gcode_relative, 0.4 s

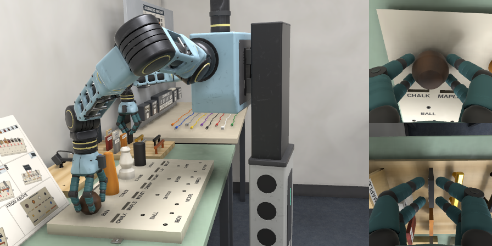R 569 -295 877, 0 0 -100, -99 -17 0, 16, tips 19 -16 131, 19 16 131, -19 16 131, -19 -16 131. L 288 406 856, -1 0 -100, 20 -98 0, 47, tips 19 31 131, 19 -32 131, -19 -32 131, -19 32 131. Base. Camera -294 1181 1238, 37 -91 -19, -93 -37 -4

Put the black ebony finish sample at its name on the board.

T1 G91 G1 X0.0 Y-0.2 Z-0.9 A0.0 B0.0 C0.0 S15.9
T2 G91 G1 X0.1 Y-0.3 Z0.3 A0.4 B-0.3 C40.3 S47.5
